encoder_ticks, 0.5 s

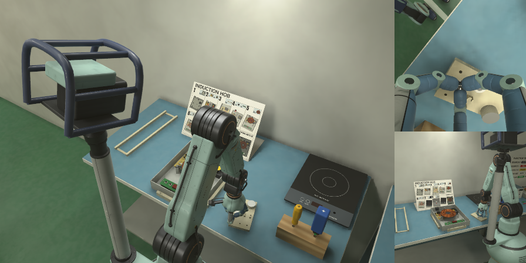R joints 2 23 137 0 16 -14, 328 -10 47, 0 0 -100, 97 23 0, 6, tips 0 -11 132, 10 5 132, -9 5 132. Torso joints 317. Base. Camera -406 -379 1201, 62 45 -64, 55 -83 -4
2066,2306,3605,2044,2230,1884,6,0,-11,132,10,5,132,-9,5,132,317,0,0,2048

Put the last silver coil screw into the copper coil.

1986,2272,3550,2030,2320,1971,3,0,-11,132,8,5,132,-8,5,132,317,0,0,2048
